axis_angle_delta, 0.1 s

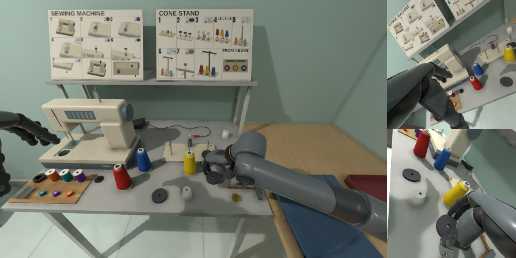R 506 -100 66, 0 -1 -100, 76 65 -1, 46, tips 17 14 124, 26 76 125, 6 76 124, -13 40 60. L 360 299 319, 6 -4 -100, -100 -7 -5, 96, tips 17 13 122, 29 -106 123, 6 -107 125, -18 -107 121. Base. Head -3 34. Camera 139 -5 528, 83 -4 -56, -5 -100 0

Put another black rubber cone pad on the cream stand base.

right position: 0.6 0.4 5.2; rotation: -0.23 0.85 0.47 0.1; gripper: 3.1; thumb: 0.1 1.6 -0.2; index: -0.1 -0.8 -0.1; middle: 0.0 -0.6 -0.2; ring: 0.0 0.1 -0.3
left position: 0.0 0.0 0.0
